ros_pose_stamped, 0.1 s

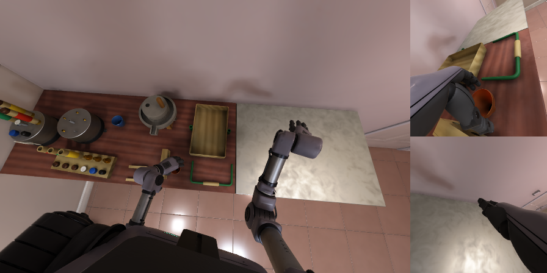R 504 -320 1088, 0 0 -100, 87 -49 0, 29, tips 55 104 74, 30 143 97, 5 154 102, -20 143 101, -44 120 89. L 234 202 891, 0 0 -100, -77 64 0, 80, tips 15 1 124, 25 -94 125, 5 -94 125, -15 -94 122, -37 -91 108. Base. Camera 210 13 1722, 30 8 -95, 26 -97 0
right_pose: {position: {x: 0.5040, y: -0.3195, z: 1.0878}, orientation: {x: 0.864, y: 0.503, z: 0.001, w: 0.000}}
right_gripper: {position: 0.0293}
right_thumb: {thumb_x: 0.0554, thumb_y: 0.1038, thumb_z: 0.0744}
right_index: {index_x: 0.0302, index_y: 0.1428, index_z: 0.0973}
right_middle: {middle_x: 0.0050, middle_y: 0.1536, middle_z: 0.1016}
right_ring: {ring_x: -0.0198, ring_y: 0.1425, ring_z: 0.1006}
right_little: {little_x: -0.0437, little_y: 0.1196, little_z: 0.0886}
left_pose: {position: {x: 0.2337, y: 0.2021, z: 0.8906}, orientation: {x: 0.425, y: -0.905, z: 0.001, w: 0.001}}
left_gripper: {position: 0.0802}
left_thumb: {thumb_x: 0.0148, thumb_y: 0.0011, thumb_z: 0.1244}
left_index: {index_x: 0.0248, index_y: -0.0939, index_z: 0.1253}
left_middle: {middle_x: 0.0050, middle_y: -0.0942, middle_z: 0.1254}
left_ring: {ring_x: -0.0150, ring_y: -0.0942, ring_z: 0.1222}
left_little: {little_x: -0.0372, little_y: -0.0906, little_z: 0.1085}
base: {forward: 0.0000, left: 0.0000, turn_left: 0.000}

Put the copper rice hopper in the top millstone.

right_pose: {position: {x: 0.5040, y: -0.3194, z: 1.0878}, orientation: {x: 0.864, y: 0.503, z: 0.002, w: 0.000}}
right_thumb: {thumb_x: 0.0555, thumb_y: 0.1038, thumb_z: 0.0743}
right_index: {index_x: 0.0303, index_y: 0.1427, index_z: 0.0975}
right_middle: {middle_x: 0.0050, middle_y: 0.1532, middle_z: 0.1019}
right_ring: {ring_x: -0.0198, ring_y: 0.1449, ring_z: 0.0973}
right_little: {little_x: -0.0443, little_y: 0.1221, little_z: 0.0853}
left_pose: {position: {x: 0.2337, y: 0.2021, z: 0.8806}, orientation: {x: 0.425, y: -0.905, z: 0.001, w: 0.000}}
left_gripper: {position: 0.0804}
left_thumb: {thumb_x: 0.0149, thumb_y: 0.0013, thumb_z: 0.1244}
left_index: {index_x: 0.0250, index_y: -0.0941, index_z: 0.1253}
left_middle: {middle_x: 0.0050, middle_y: -0.0944, middle_z: 0.1254}
left_ring: {ring_x: -0.0152, ring_y: -0.0943, ring_z: 0.1222}
left_little: {little_x: -0.0374, little_y: -0.0926, little_z: 0.1076}
